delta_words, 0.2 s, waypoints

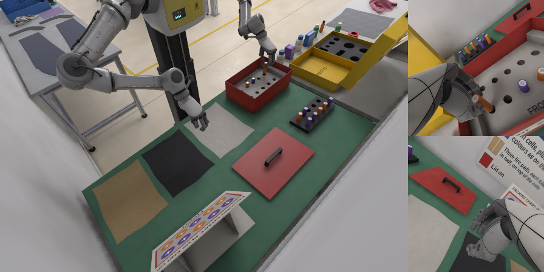R -102 724 624, 0 100 0, 66 0 -75, 30, tips 15 27 134, 26 73 135, 6 74 135, -11 43 71. L 284 786 1115, 0 100 -2, -66 2 75, 12, tips 16 -36 134, 25 -65 135, 7 -64 135, -11 -46 60. Base. Camera 1727, -9 79 61, 99 11 0

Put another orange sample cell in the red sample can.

R right 0 open 1t499500500m500500500r500500500 L down 3 tipaway 0 close 12t499479492i497515494m500506498r500500501 B500500500
